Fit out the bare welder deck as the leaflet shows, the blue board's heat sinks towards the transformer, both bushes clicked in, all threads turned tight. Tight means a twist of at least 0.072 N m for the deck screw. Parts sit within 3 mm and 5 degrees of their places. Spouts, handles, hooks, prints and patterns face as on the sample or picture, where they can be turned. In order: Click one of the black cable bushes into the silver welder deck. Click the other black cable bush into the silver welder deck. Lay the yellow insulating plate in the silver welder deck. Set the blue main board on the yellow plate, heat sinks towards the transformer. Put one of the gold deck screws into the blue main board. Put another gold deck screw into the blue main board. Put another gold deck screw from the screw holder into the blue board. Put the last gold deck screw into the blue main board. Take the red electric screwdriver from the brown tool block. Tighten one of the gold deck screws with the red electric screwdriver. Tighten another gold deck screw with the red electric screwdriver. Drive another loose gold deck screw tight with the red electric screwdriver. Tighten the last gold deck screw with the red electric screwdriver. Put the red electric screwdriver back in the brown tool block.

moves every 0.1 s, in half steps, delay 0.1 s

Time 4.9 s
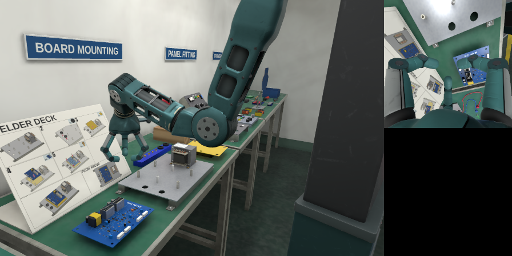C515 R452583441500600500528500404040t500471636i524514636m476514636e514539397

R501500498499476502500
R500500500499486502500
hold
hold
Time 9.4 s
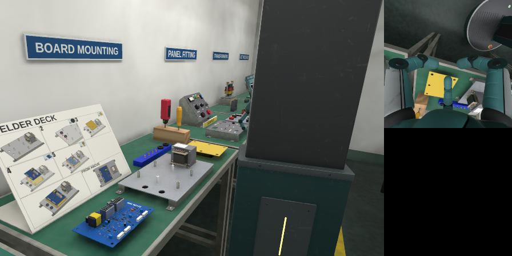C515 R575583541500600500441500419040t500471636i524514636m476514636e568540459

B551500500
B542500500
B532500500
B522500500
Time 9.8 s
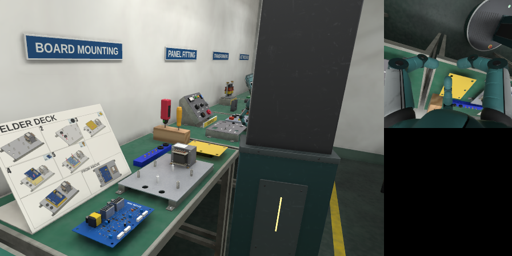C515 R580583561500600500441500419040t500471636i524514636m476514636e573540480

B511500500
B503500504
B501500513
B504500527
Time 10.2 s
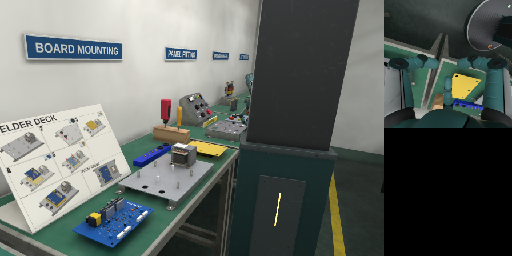C515 R580583565500600500442500419040t500471636i524514636m476514636e574540486

R498500501 B506500540
B508500551
R498504505 B509501560
B511501568
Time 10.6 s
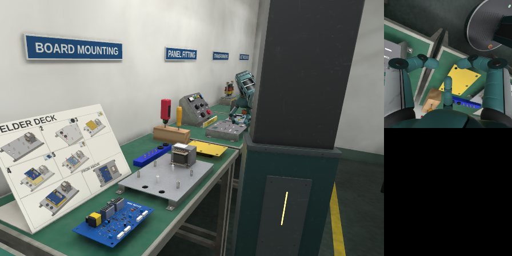C515 R565583568500600500452500412040t500471636i524514636m476514636e570540488

R497498497 B511501573
B512501576
R500500500500498500500 B512501578
B512501578
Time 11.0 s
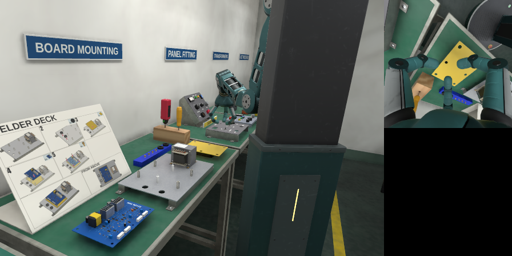C515 R539583568500600500473500404040t500471636i524514636m476514636e561540492

B511501575
B510501569
B509501562
B508501554
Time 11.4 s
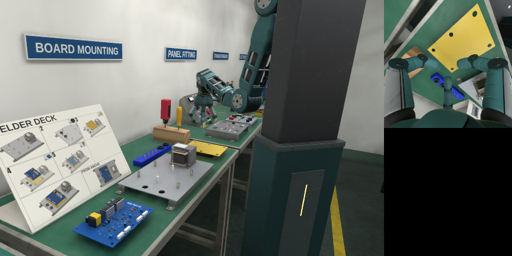C515 R514583564500600500495500400040t500471636i524514636m476514636e552540494

B507501544
B505500532
B503500519
R502500500500502500500
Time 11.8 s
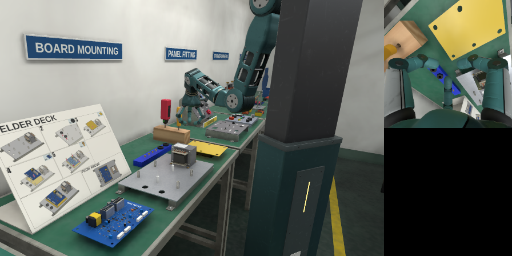C515 R501583559500600500507500400040t500471636i524514636m476514636e546540494

R504498501
hold
hold
hold
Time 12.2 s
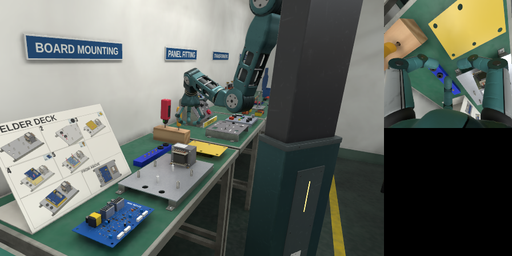C515 R501583558500600500507500400040t500471636i524514636m476514636e546540494

hold
E509499
E531496
E563491
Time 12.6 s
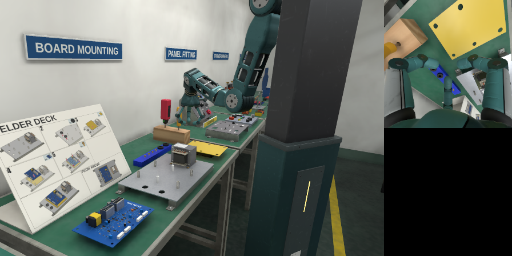C515 R501583558500600500507500400040t500471636i524514636m476514636e546540494

E596487
E623483
E641481
E645480
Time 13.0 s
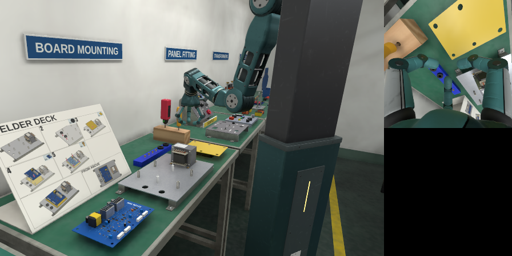C515 R501583558500600500507500400040t500471636i524514636m476514636e546540494

E637482
E616484
E584489
E549493
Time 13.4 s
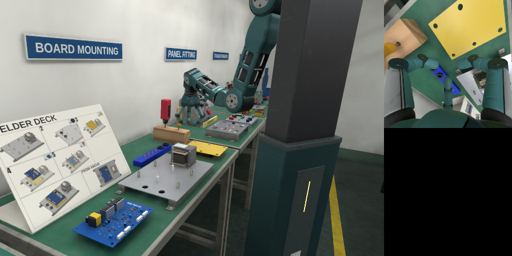C515 R501583558500600500507500400040t500471636i524514636m476514636e546540494

hold
hold
hold
hold
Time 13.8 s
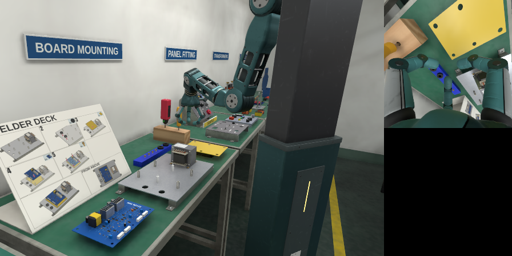C515 R501583558500600500507500400040t500471636i524514636m476514636e546540494

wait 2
R481502499
R458508500
R432526503500498500500
R413544503500496500500
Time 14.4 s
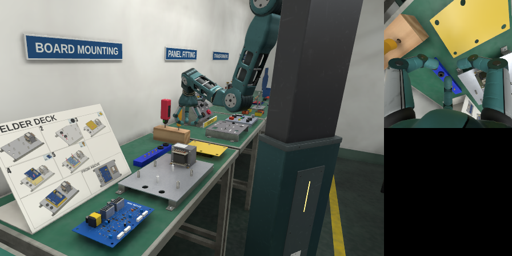C515 R497584558500600500507500400040t500471636i524514636m476514636e543539495

R407554502
R413556501500498500500
R437548500
R463538501501498502500
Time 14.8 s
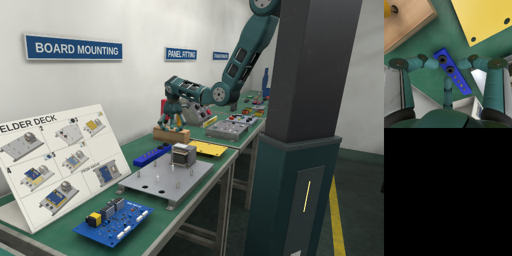C515 R478595559501600500509500400040t500471636i524514636m476514636e531535501

R484522501
hold
hold
hold
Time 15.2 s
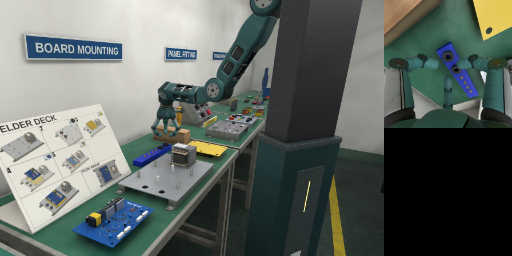C515 R473600559500600500510500400040t500471636i524514636m476514636e527532503

hold
R500508500e500508500
R502516499e500514500
R502514499e500516500
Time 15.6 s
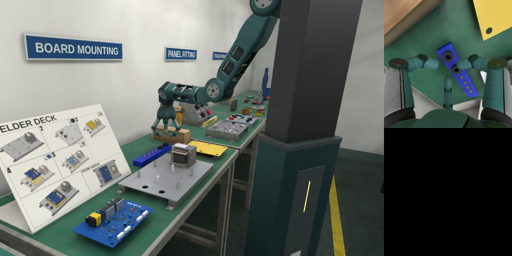C515 R473600559500600500509500400040t500471636i524514636m476514636e527533503

R500506500
hold
hold
R502522499
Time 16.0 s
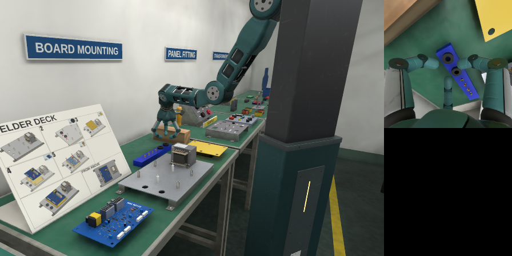C515 R473602559500600500509500400040t500471636i524514636m476514636e527535503

R502544501
R501550502
R499540502
R500522500
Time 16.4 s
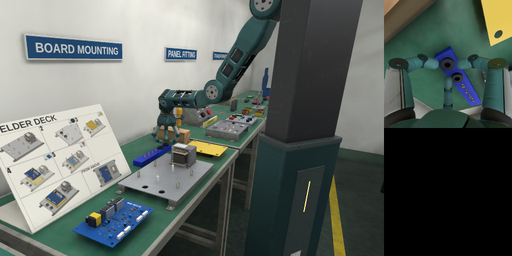C515 R473609559500600500509500400040t500471636i524514636m476514636e526534504

hold
hold
Rt500504500i498499500m502499500
Rt500506500i496498500m504498500
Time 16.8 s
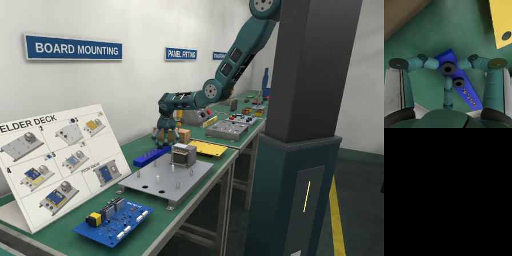C515 R473612559500600500509500400040t500471636i524514636m476514636e525534504

hold
Rt500503500i496498500m504498500
Rt500502500i496498500m504498500
Rt500502500i496498500m504498500
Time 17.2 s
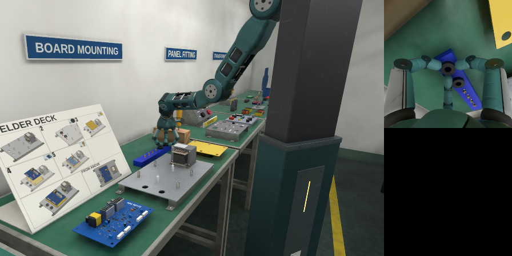C515 R473612559500600500509500400030t500477636i520512636m480512636e525534504

Rt500503500i496498500m504498500
Rt500500499i498499499m502499499
Rt500504497i493496495m507496495
Rt500508495i488493491m512493491
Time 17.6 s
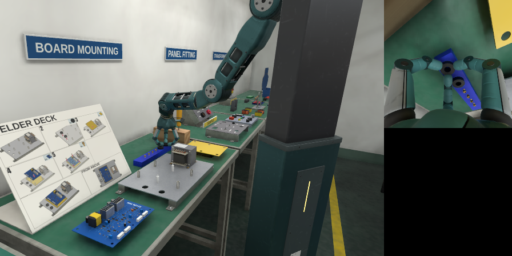C515 R473612559500600500509500400025t500478636i518510637m482510637e525534504

R500498500t500510494i487492490m513492490
R500486500
R500472500
R501458496
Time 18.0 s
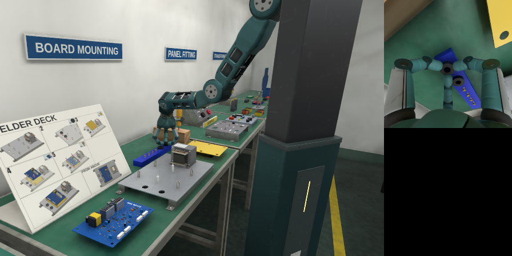C515 R473610559500600500509500400024t500479636i517510635m483510636e526534504

R500450487
R497442461
R496444430
R493454404
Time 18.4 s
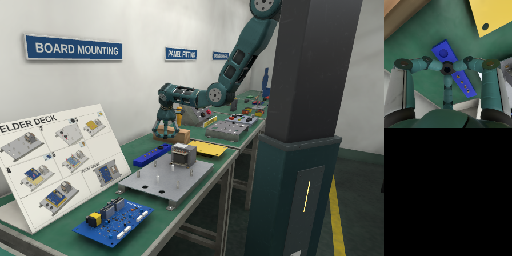C515 R473599554499600500509500400024t500479636i517510635m483510636e529536500

R493468392
R492480388
R492488388
R491494386
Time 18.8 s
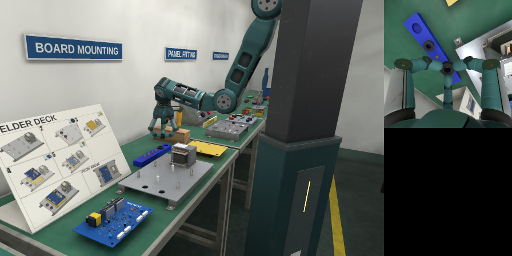C515 R471593531499600500510501400024t500479636i517510635m483510636e534540490

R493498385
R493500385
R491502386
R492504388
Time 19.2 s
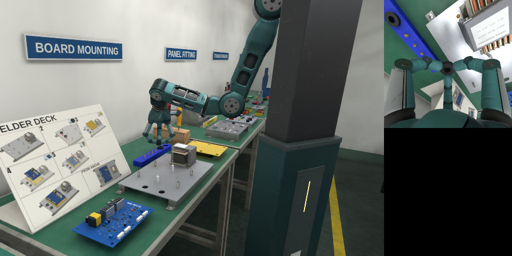C515 R470592506500600501509501400024t500479636i517510635m483510636e537542482

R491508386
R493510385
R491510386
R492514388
